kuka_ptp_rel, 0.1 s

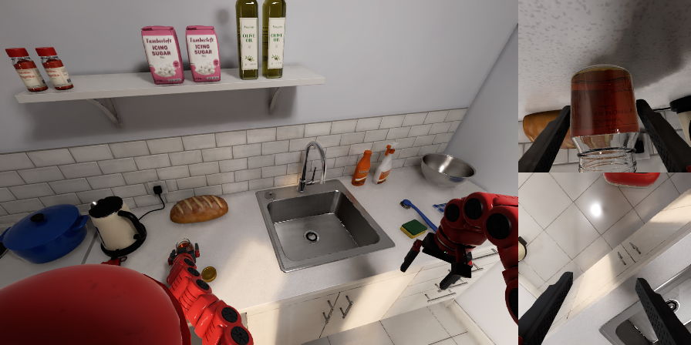R joints 52 32 -34 5 6 -37 18, 655 -169 1169, 0 0 -100, 0 100 0, 80. L joints 74 -1 -25 25 -15 -16 -43, 456 595 950, 51 65 -57, -79 62 0, 80. Torso joints 852. Camera 159 46 1736, 69 43 -58, 53 -85 0

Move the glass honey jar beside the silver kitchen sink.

L: PTP_REL {A1 0.10, A2 0.00, A3 -0.02, A4 0.00, A5 0.03, A6 -0.04, A7 0.07}
L: GRIP(57.0)
